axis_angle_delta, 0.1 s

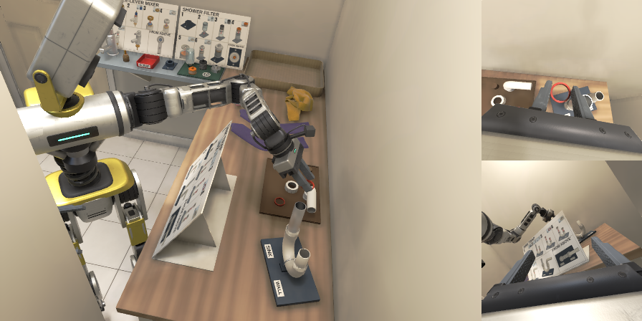R 216 -59 136, 46 85 26, 85 -34 -41, 110. L 447 525 287, 51 48 -71, 68 -73 0, 38. Base. Camera 878 -15 923, -61 43 -67, 50 86 10

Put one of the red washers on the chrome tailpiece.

right position: 0.0 0.0 0.0
left position: 2.8 -3.4 0.6; rotation: -0.19 -0.43 -0.88 0.6; gripper: 0.0
base: 0.0 0.0 0.0
